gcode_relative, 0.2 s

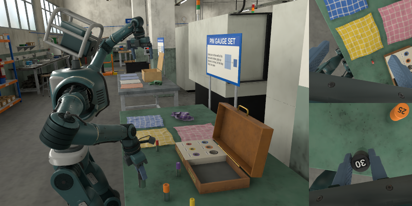R 285 -305 95, 25 10 -96, 34 -94 -1, 29. L 381 325 524, 12 17 -98, 82 -57 0, 110. Base. Camera 225 -1194 634, 14 96 -26, 99 -15 -5

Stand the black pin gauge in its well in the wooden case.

T1 G91 G1 X21.3 Y6.0 Z27.0 A0.0 B0.0 C-0.5 S0.0
